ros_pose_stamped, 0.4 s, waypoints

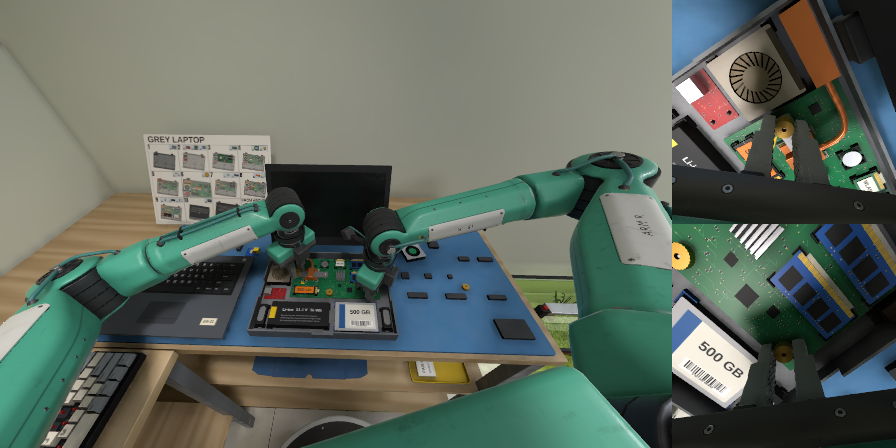R 419 -179 831, 0 0 -100, 67 -74 0, 17. L 520 -1 840, 0 0 -100, 57 -82 0, 17. Base. Camera 137 -20 1334, 73 -17 -66, -23 -97 0
right_pose: {position: {x: 0.4192, y: -0.1790, z: 0.8312}, orientation: {x: -0.934, y: -0.358, z: -0.001, w: 0.000}}
right_gripper: {position: 0.0166}
left_pose: {position: {x: 0.5204, y: -0.0013, z: 0.8402}, orientation: {x: 0.955, y: 0.297, z: -0.001, w: 0.000}}
left_gripper: {position: 0.0165}
base: {forward: 0.0000, left: 0.0000, turn_left: 0.000}

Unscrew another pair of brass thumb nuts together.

right_pose: {position: {x: 0.4194, y: -0.1786, z: 0.8302}, orientation: {x: -0.965, y: -0.264, z: -0.002, w: 0.001}}
right_gripper: {position: 0.0316}
left_pose: {position: {x: 0.5214, y: -0.0010, z: 0.8403}, orientation: {x: 0.979, y: 0.202, z: 0.002, w: 0.002}}
left_gripper: {position: 0.0265}
